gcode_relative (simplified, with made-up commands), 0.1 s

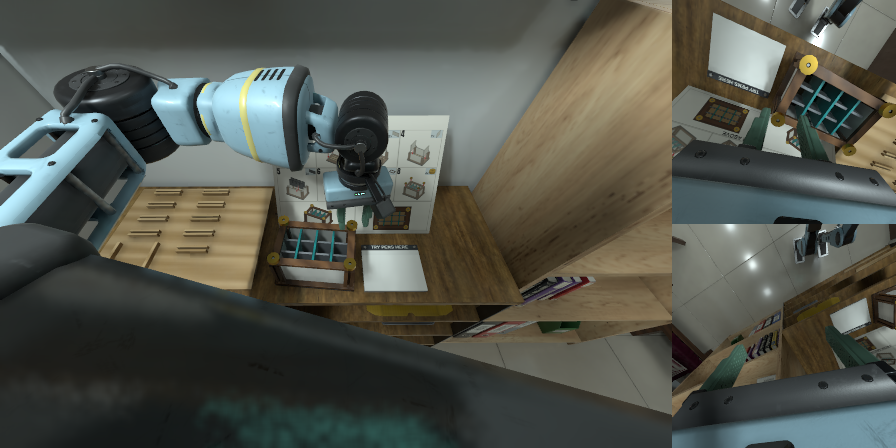R 290 -321 359, 0 0 -100, 0 100 0, 110. L 430 58 162, 0 0 -100, -40 92 -1, 38. Base. Head 15 53. Camera 142 19 542, 58 15 -80, 26 -97 0

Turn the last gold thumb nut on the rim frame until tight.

T2 G91 G1 X-19.3 Y-6.0 Z4.6
